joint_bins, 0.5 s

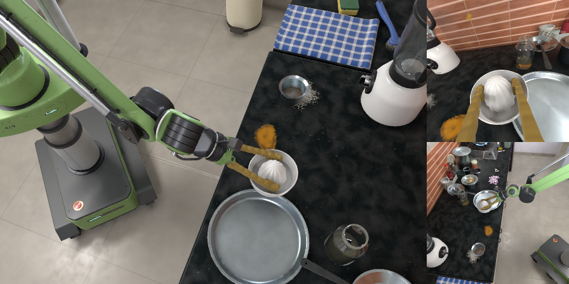R joints -36 35 137 28 37 146, 736 585 960, 47 69 -54, 82 -57 0, 63. Torso joints 208. Camera 1018 340 1768, -46 16 -87, 41 91 -6

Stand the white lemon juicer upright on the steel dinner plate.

150 146 135 125 127 132 144 128
